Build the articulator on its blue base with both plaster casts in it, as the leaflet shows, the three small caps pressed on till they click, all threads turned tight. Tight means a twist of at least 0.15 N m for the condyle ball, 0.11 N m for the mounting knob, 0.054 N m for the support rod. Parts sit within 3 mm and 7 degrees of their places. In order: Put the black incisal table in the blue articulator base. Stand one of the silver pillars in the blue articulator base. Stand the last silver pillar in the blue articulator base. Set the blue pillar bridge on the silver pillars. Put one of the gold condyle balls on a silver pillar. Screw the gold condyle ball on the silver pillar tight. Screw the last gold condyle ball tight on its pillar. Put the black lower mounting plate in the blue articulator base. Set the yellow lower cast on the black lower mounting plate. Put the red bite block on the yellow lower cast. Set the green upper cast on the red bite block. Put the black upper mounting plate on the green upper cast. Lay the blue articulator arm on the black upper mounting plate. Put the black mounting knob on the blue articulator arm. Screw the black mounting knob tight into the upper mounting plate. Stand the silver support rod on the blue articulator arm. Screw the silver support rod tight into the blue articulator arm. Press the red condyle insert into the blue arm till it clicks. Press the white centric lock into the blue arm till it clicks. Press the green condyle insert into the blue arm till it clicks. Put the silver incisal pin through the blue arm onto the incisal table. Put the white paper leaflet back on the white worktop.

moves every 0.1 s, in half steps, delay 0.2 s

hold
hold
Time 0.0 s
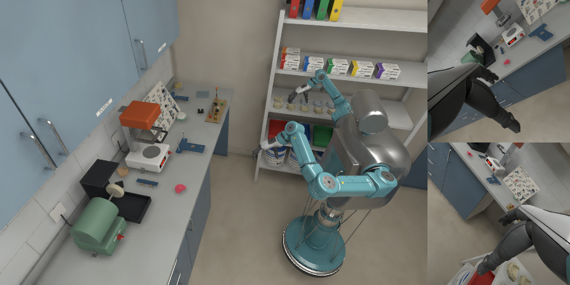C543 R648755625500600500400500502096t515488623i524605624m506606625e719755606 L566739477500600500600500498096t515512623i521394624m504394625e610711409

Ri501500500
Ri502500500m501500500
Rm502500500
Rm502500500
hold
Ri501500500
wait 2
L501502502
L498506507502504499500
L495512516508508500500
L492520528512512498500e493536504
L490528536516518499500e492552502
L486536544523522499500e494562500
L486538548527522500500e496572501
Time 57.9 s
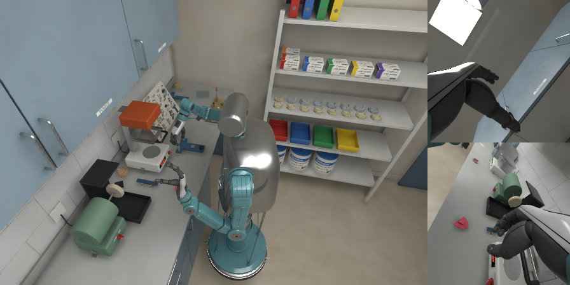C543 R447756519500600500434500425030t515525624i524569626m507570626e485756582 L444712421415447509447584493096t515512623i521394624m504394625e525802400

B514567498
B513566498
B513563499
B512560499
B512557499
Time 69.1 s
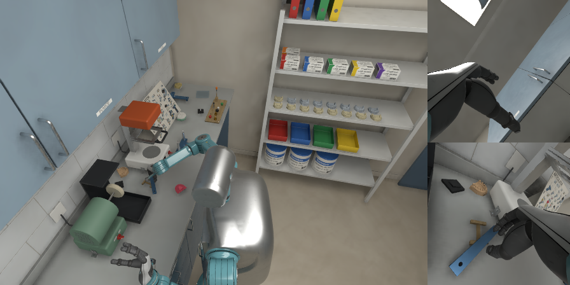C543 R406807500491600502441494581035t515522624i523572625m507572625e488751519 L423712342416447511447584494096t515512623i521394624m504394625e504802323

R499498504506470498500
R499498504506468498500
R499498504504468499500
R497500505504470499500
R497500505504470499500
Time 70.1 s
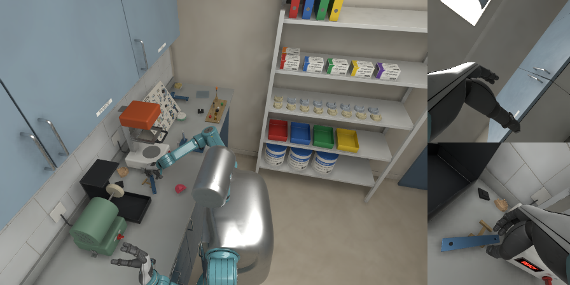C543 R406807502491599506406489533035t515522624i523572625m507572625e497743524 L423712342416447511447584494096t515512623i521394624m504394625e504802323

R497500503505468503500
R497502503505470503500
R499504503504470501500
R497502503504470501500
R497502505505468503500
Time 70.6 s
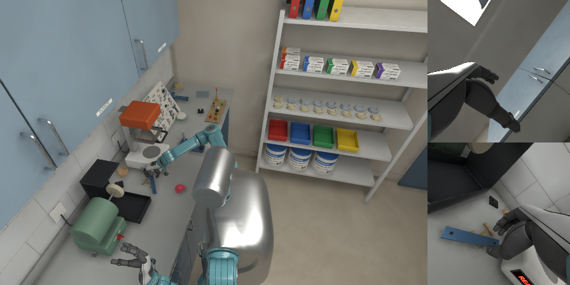C543 R405807503487599508401487504035t515522624i523572625m507572625e500740525 L423712342416447511447584494096t515512623i521394624m504394625e504802323

R499502504505468503500
R499502503503468503500
R497500503503470503500
R497500503503480503500
R499500503503490501500
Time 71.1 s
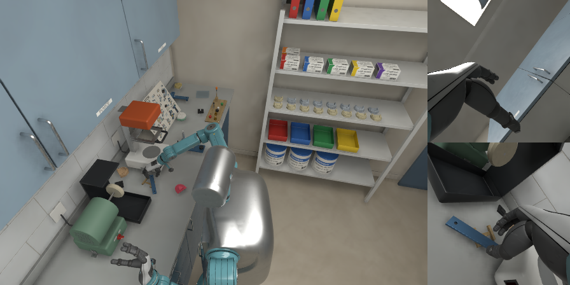C543 R404807504483598507404485475035t515522624i523572625m507572625e500739525 L423712342416447511447584494096t515512623i521394624m504394625e504802323

hold
hold
R497522499497502499500
R494542500
R490548503497500499500
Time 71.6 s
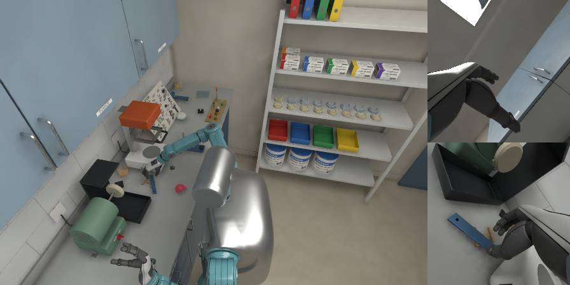C543 R403808505481598507407485468035t515522624i523572625m507572625e500739525 L423712342416447511447584494096t515512623i521394624m504394625e504802323

R493542504
R496526501
hold
hold
hold
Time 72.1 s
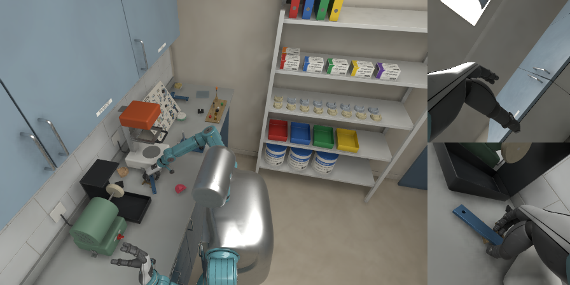C543 R402818505482598506406485468035t515522624i523572625m507572625e496744523 L423712342416447511447584494096t515512623i521394624m504394625e504802323

Rt500507500i500495500m500495500
Rt500512500i500489500m500489500
Rt500512500i500488500m500488500
Rt500504499i500498499m500498499
Rt501514495i499496498m499496497
Rt503525490i498491496m499491495
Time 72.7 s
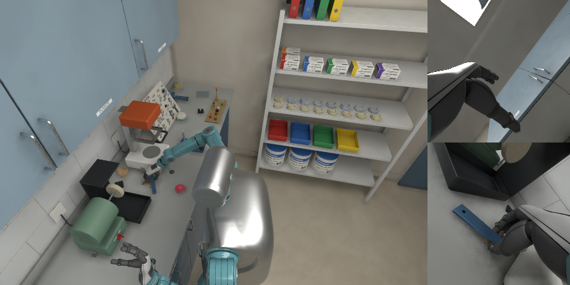C543 R402818505482598506406485468020t515528625i524564626m507564626e496744523 L423712342416447511447584494096t515512623i521394624m504394625e504802323

Rt503527489i498488496m499488495
Rt503526490i498486495m499486494
R500488500i498485495
R500470500
R500448492499502498500
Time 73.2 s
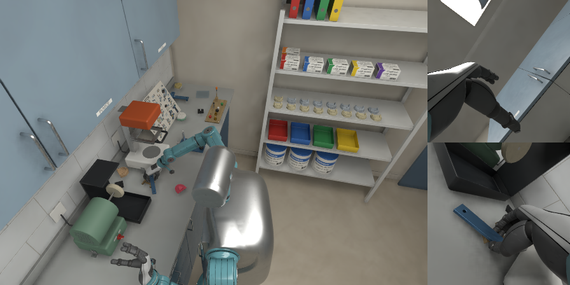C543 R402817505482598506406485468018t515532624i523565625m506565625e497743524 L423712342416447511447584494096t515512623i521394624m504394625e504802323

R502432472499506496500
R503424455498508494500
R503422443496510493500
R502420439496510493500
R501422437498510492500e479484498
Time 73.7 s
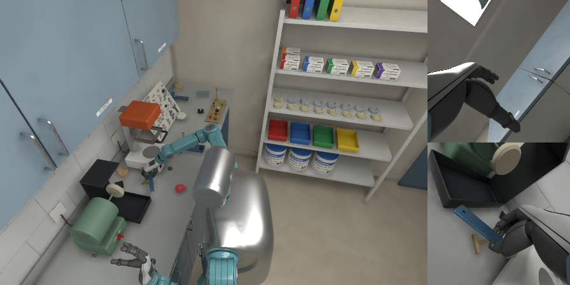C543 R403801498486599506405488473018t515531624i523565625m506564625e498738525 L423712342416447511447584494096t515512623i521394624m504394625e504802323

R503422434498510492500e472488496
R503420434496510493500
R503422434495510491500
R501422437496510493500
R503422434496510493500
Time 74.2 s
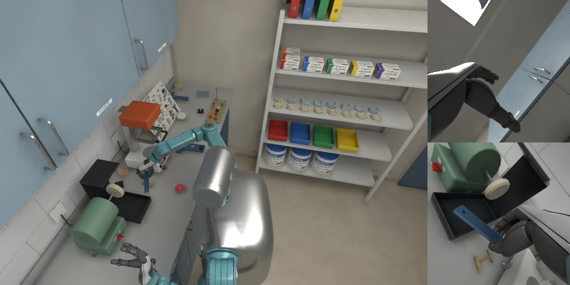C543 R404780481493600504402493483018t515531624i523565625m506564625e491736523 L423712342416447510447584494096t515512623i521394624m504394625e504802323

R503422436496510493500
R501428443496508493500
R502440451496506495500
R502460466497506497500
R500482485
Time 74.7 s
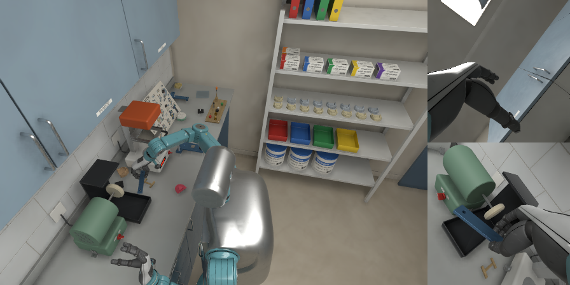C543 R405760464499600500400499492018t515531624i523565625m506564625e476734517 L423712341416447510447584494096t515512623i521394624m504394625e504802323

hold
R500500500
hold
Rt502526490 B499498500
B497493498
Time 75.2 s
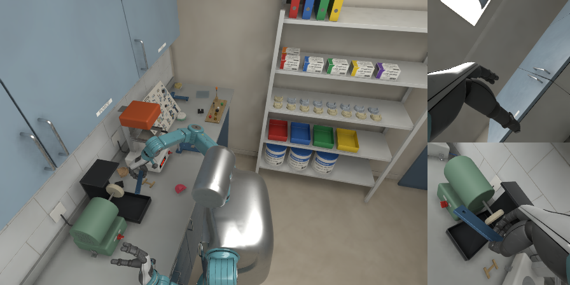C543 R405756461500600500400500494018t515531624i523565625m506564625e473733516 L423712342416447511447584494096t515512623i521394624m504394625e504802323

B494486496
B490479495
B486471494
B484465492
B481459490
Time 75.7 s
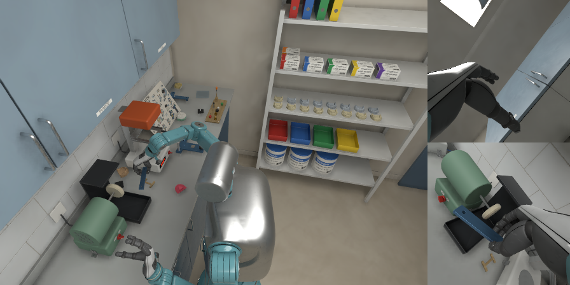C543 R411756471500600500400500495018t515531624i523564625m506564625e480733526 L427712352416447512447584495096t515512623i521394624m504394625e508802333

B478454489
B476449488
B475446487
B473443487
B472440486
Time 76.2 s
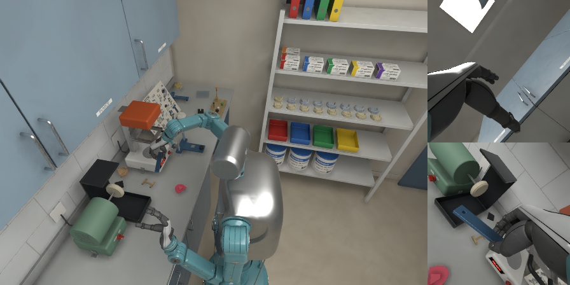C543 R429756502500600500400500500018t515531624i523564625m506564625e500733553 L439712382416447516446584497096t515512623i521394624m504394625e519802359

B471439486
B471438486
B471439485
B472440485
B473442486
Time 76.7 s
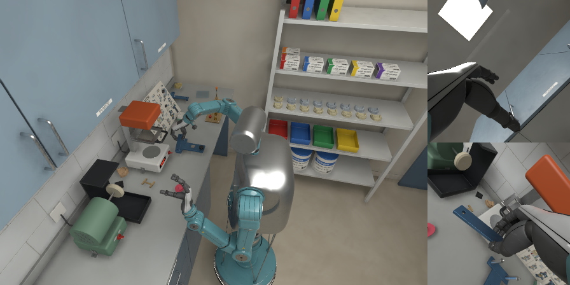C543 R454756541500600500400500505018t515531624i523564625m506564625e528733588 L457712420417447520446584500096t515512623i521394624m504394625e536802393

B474445488
B476449488
B478454489
B481459490
B484464492
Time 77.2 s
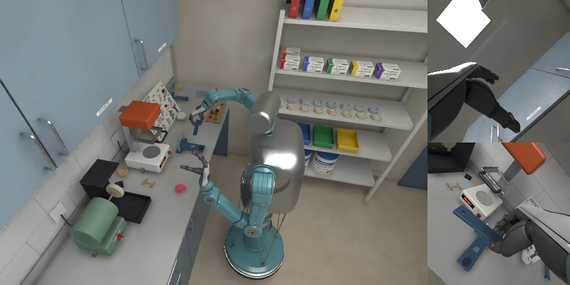C543 R478756573500600499401500510018t515531624i523564625m506564625e554733616 L475712453419447524446584503096t515512623i521394624m504394625e552802421

B487470493
B489477495
Rt501526490m500487495 B492484496
B496492498
hold
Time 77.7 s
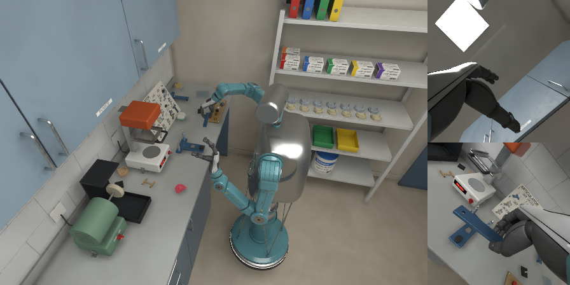C543 R490756589500600499401500513018t514531624i523564625m506564625e567733630 L485712469419447526446584504096t515512623i521394624m504394625e561802435

hold
hold
hold
hold
hold
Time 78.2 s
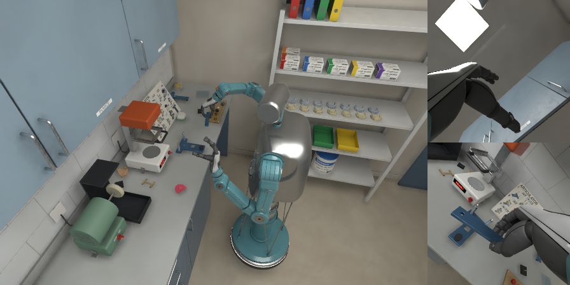C543 R490756589500600500401500513018t513531624i523564625m507565625e567733630 L485712469419447526446584504096t515512623i521394624m504394625e561802436

hold
R475514501500502500500
R447528506500504500500t504526490i499487496
R425540507500504500500
R413546508500506500500
R406550508501506502500
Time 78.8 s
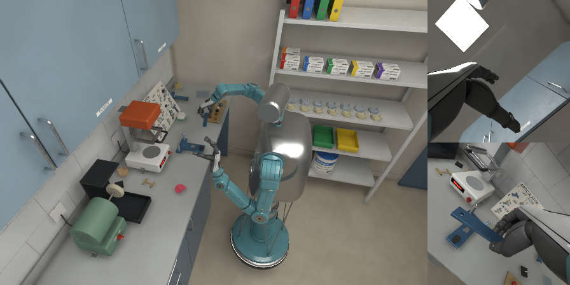C543 R483760590500600499401500515018t513531624i524564625m507565625e561736628 L485712469419447526446584504096t515512623i521394624m504394625e561802436

R404550509503506501500
R406550508503506501500
R406552508501508502500
R413552508501506502500e442508449
R423550507501506502500
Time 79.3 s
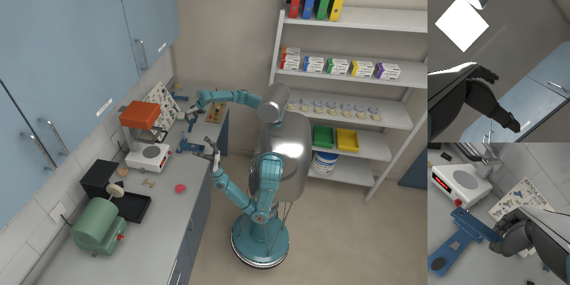C543 R458773592501600500402501520018t514531624i524564625m507565625e545742615 L485712469419447526447584504096t515512623i521394624m504394625e561802436

R447546504t505526490m498486494
R475542501
R492524502
R498508501
hold
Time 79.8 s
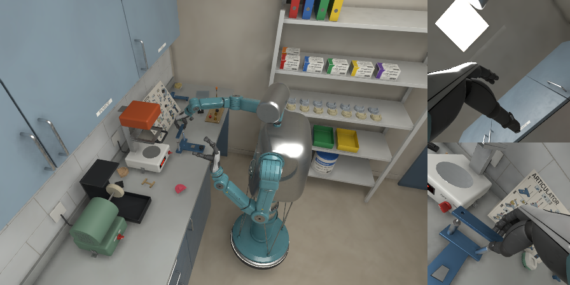C543 R443786593501600500403501524018t515531624i524564625m506564625e537744607 L485712469419447526447584504096t515512623i521394624m504394625e561802436

hold
R500510500497500503500
R501522502493500504500
R501526502492498502500
R500524500494498502500
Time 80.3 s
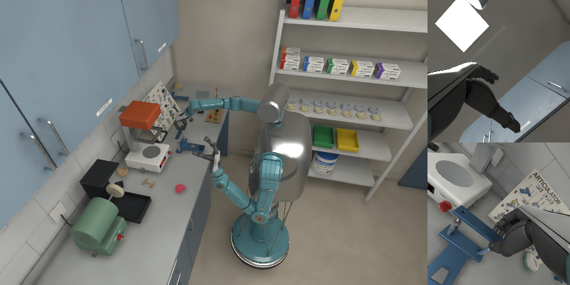C543 R443788593499600498403499524018t515531624i524564625m506564625e538746607 L485712469419447526446584504096t515512623i521394624m504394625e561802436

R499514498496500501500
R500504500498500501500
hold
hold
R502502499
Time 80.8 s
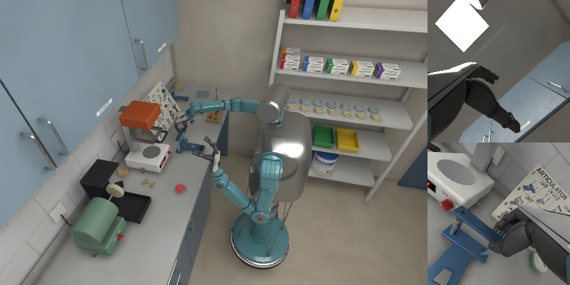C543 R443792593498600495403499523018t515531624i524564625m506564625e539748607 L485712469419447526446584504096t515512623i521394624m504394625e561802436

R502504499498500501500
R502508499
R500512500
R500516500
R500520500
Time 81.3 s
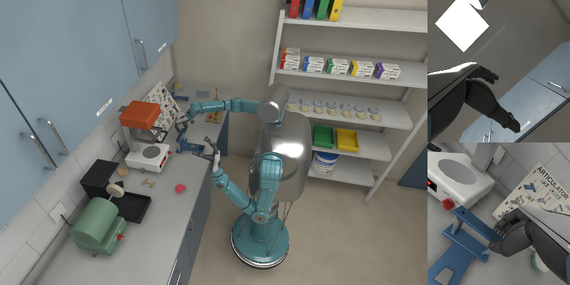C543 R443793593498600494403499523018t515531624i524564625m506564625e539749607 L485712469419447526446584504096t515512623i521394624m504394625e561802436

R500518500
R500514500
R500512500499500498500
hold
hold
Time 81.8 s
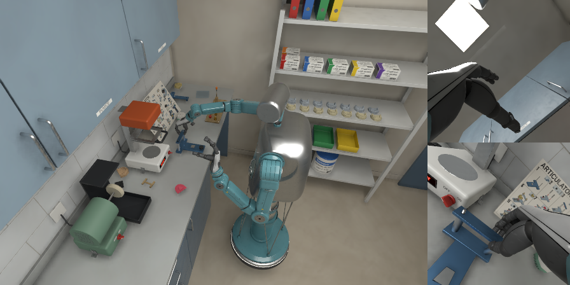C543 R443797593498600494403500523018t515531624i524564625m506564625e539750607 L485712469419447526446584504096t515512623i521394624m504394625e561802436

hold
Rt501520493i498489496m500491496
Rt500507498i499496499m500497499
Rt500499500i500501500m500501500
Rt500499500i500501500
Rt500499500i500502500m500502500
Rt500498500i500502500m500502500
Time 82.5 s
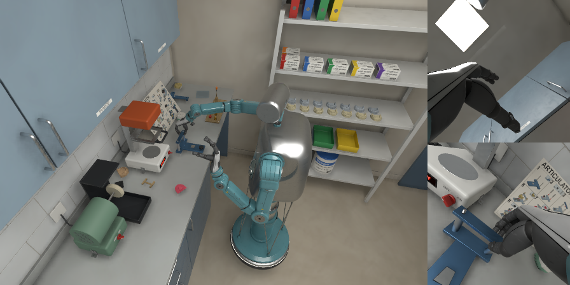C543 R443797592498600494403500523021t515529624i524566625m506566625e539750607 L485712469419447526446584504096t515512623i521394624m504394625e561802436

Rt500494500i500505500m500506500
Rt500493500i500505500
Rm500503500
hold
R500498500
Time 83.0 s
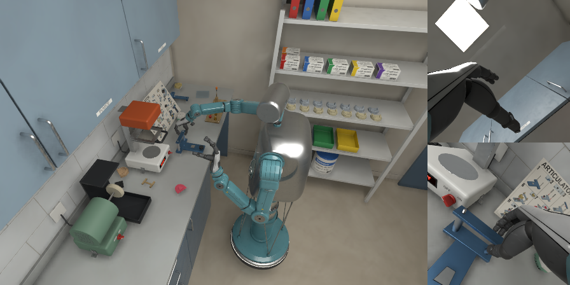C543 R443797592498600493403500523034t515522624i524572625m506572625e539750607 L485712469419447526446584504096t515512623i521394624m504394625e561802436

R500484500
R500466500
R500448500502500499500
R500436500506500498500
R499426498506500498500e491458505
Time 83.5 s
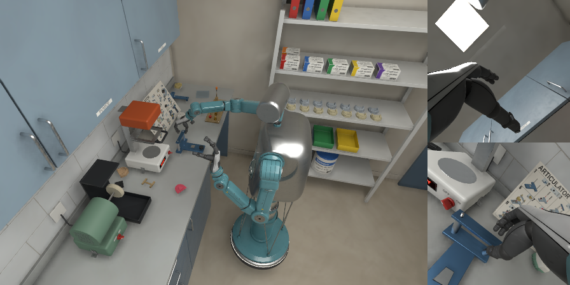C543 R443791593498600494403500523035t515522624i524572625m506572625e539748607 L485712469419447526446584504096t515512623i521394624m504394625e561802436

R499422498506500498500
R500430500506500498500
R499446498506500498500
R499470498
R500490500
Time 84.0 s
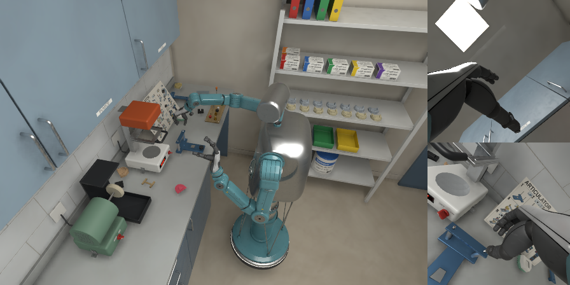C543 R443772592499600500403500523035t515521624i524572625m506572625e536738608 L485712469419447526446584504096t515512623i521394624m504394625e561802436

hold
hold
R503504503499502498500
R513516521497512497500
R529538554492532494500
R553560590488554489500e535540527
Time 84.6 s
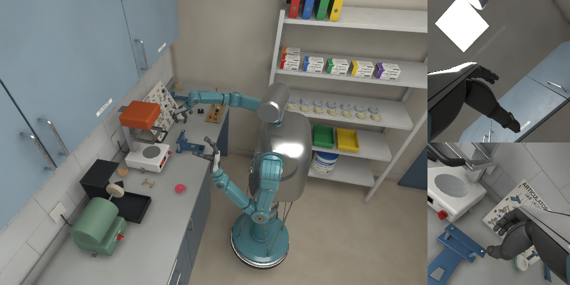C543 R445772594501600499404501526035t515521624i524572625m506572625e537738608 L485712469419447526446584504096t515512623i521394624m504394625e561802436

R581576621486574488500e550554535
R607584645490590486500e567556540
R628580657496600489500e578550541
R645568658504604492500e583544539
R650550648513600496500e581534533
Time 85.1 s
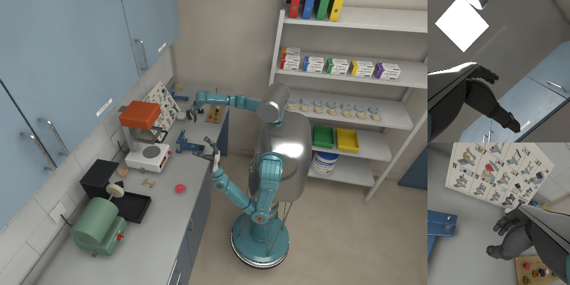C543 R468792627506599486445514582035t515521624i524572625m506572625e552751618 L485712469419447527446584504096t515512623i521394624m504394625e561802436

R643530630518590497500e573522526
R619512601518572499500e558512520
R585504566516550499500e540506513
R545500532510526499500
R514498512
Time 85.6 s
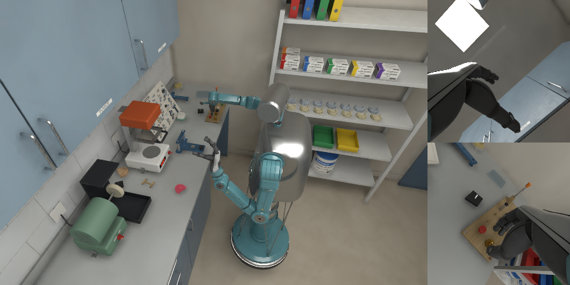C543 R501799660499600498516502599035t515521624i524572625m506572625e570756625 L485712469419447527446584504096t515512623i521394624m504394625e561802436

R501500502
hold
hold
R499500498502500499500
Rm500501500
R500510500
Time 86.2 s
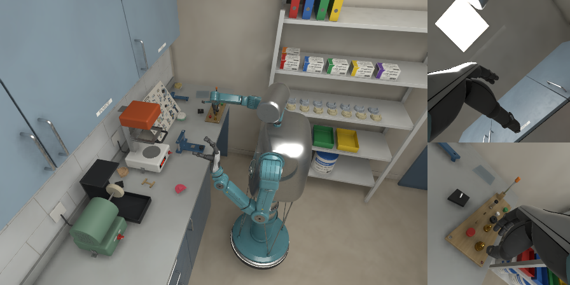C543 R503799661500600500520500598035t515521624i524572625m506572625e570756626 L485712469419447526446584504096t515512623i521394624m504394625e561802436

R500522500
R500524500
R500520500
R500512500
hold
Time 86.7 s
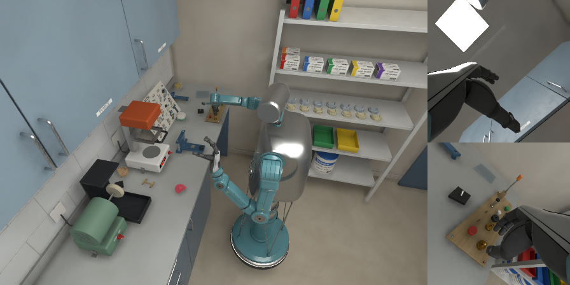C543 R503803661500600500520500598036t515521624i524572625m506573625e570758625 L485712469419447526446584504096t515512623i521394624m504394625e561802436

hold
R501514497
R501530497
R501542497497500499500
R499546498
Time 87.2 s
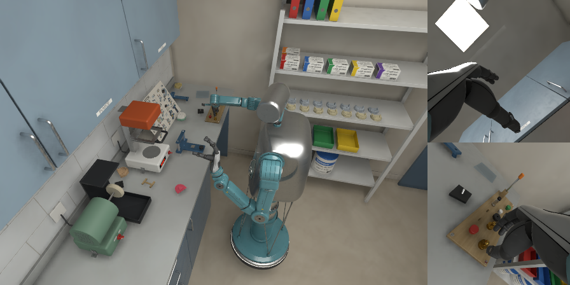C543 R503806661500600500520500598036t515521624i524572625m506573625e571759624 L485712469419447526446584504096t515512623i521394624m504394625e561802436

R499542498500500500500
R500532500
R500518500
hold
hold
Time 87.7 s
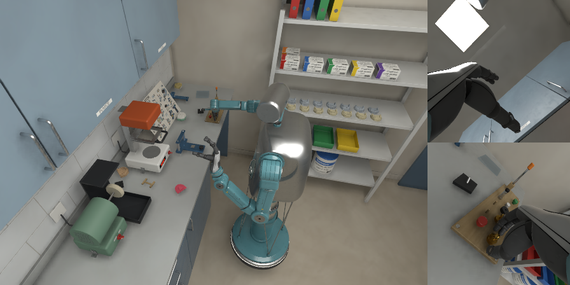C543 R503816661500600500520500598036t515521624i524572625m506573625e570763622 L485712469419447526446584504096t515512623i521394624m504394625e561802436

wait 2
Rt500505500i500494500m500495500
Rt500511500i500489500m500489500
Rt500512500i500488500m500489500
Rt500505500i500497500m500495500
Rt501506498i499496498m500498499
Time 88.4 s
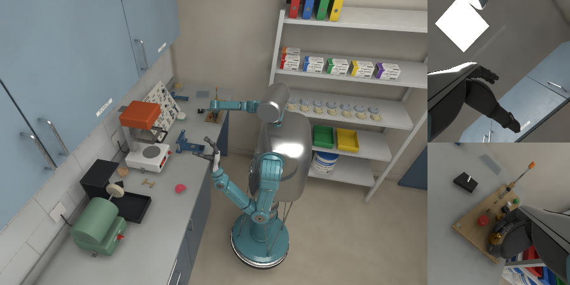C543 R503817660500600500520500598022t515528624i524565626m506565625e570763622 L485712469419447526446584504096t515512623i521394624m504394625e561802436

Rt502517494i499491497m500495497
Rt503526490i498485495m500490495
hold
R500490500t503522492m499490496
R500472500t503516494i498488496m499493497
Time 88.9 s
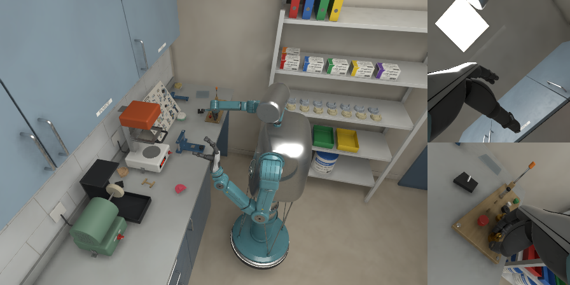C543 R503817660500600500520500598015t514533623i524564625m506562624e570763622 L485712469419447526446584504096t515512623i521394624m504394625e561802436

R501454502
R501446502
R500454500m500494498
R500478500
R500496500
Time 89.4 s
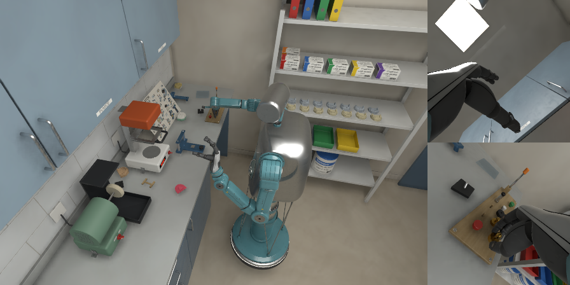C543 R503807661500600500520500598015t514532623i524563625m506561624e571759624 L485712469419447526446584504096t515512623i521394624m504394625e561802436

hold
hold
hold
R497500497500496500500
R495502489500492500500
R492506480500488500500
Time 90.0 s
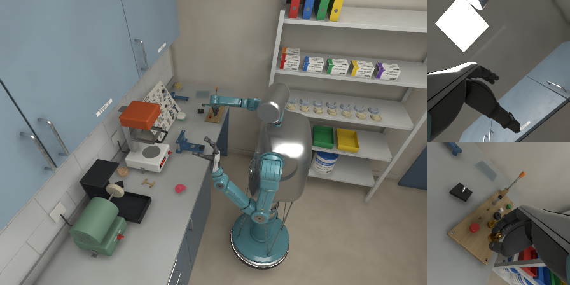C543 R503806660500600500519500598015t514532623i524563625m506561624e571759624 L485712469419447526446584504096t515512623i521394624m504394625e561802436

R489508472500480500500e512498505
R486510462500474500500e514498506
R483508453500466500500e516500505
R480508441500458500500e520502504
R477506432498448501500e523498507
